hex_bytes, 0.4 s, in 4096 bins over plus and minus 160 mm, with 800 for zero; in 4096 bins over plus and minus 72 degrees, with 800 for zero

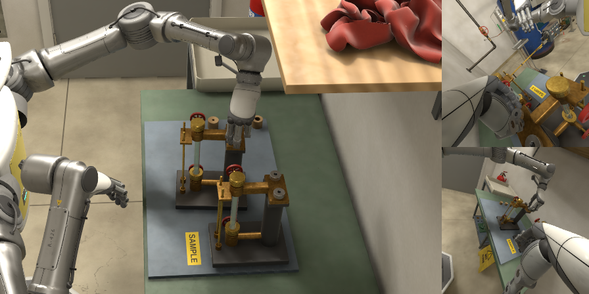R -222 1174 1030, 0 100 0, 70 0 71, 104, tips 9 -10 133, 25 112 135, 7 113 135, -11 113 131. L 100 1217 1338, 0 100 0, 16 0 99, 21, tips 15 -30 133, 26 -65 134, 7 -69 136, -11 -45 64. Base. Camera 1472, 3 68 73, 100 -5 0

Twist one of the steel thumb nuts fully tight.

7FE8058018008008000008008008008008008008008008008008008007F78077D08037FD55FAE17ED86381080776F81280179A803800812823800800800
